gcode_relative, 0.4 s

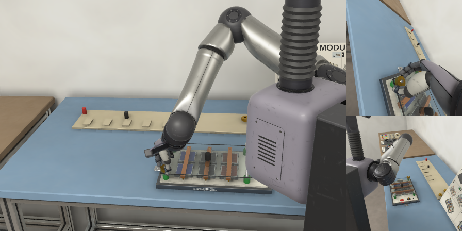R 399 56 55, 3 -1 -100, 95 -32 4, 32, tips 13 17 105, 19 62 106, 6 61 106, -8 34 55. Base. Camera -361 642 694, 69 -57 -45, -65 -75 -5

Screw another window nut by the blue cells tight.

G91 G1 X-0.4 Y-0.6 Z0.1 A0.1 B0.1 C46.5 S32.0
